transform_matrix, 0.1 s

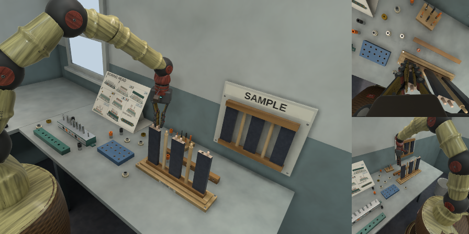R 628 -234 243, 0 1 -100, 29 -96 -1, 9. Base. Camera -218 -688 812, 80 35 -48, 44 -89 9
matrix: 0.958 0.287 -0.001 0.628 0.287 -0.958 0.008 -0.234 0.002 -0.008 -1.000 0.243; gripper: 0.009
base: 0.000 0.000 0.000

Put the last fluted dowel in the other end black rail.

matrix: 0.958 0.286 -0.002 0.617 0.286 -0.958 0.002 -0.286 -0.001 -0.002 -1.000 0.264; gripper: 0.007
